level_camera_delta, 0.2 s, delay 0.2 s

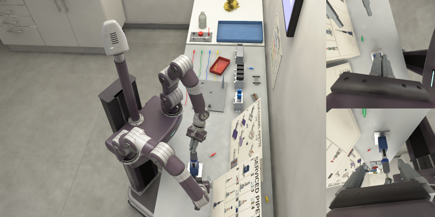R 34 1481 741, 0 66 75, -100 1 0, 94. L 16 1436 904, -25 89 -38, -83 1 56, 7. Base. Camera 1707, -8 76 64, 99 10 0

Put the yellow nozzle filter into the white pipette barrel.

R500500500500500500500 L500501500500500500511 B500500500
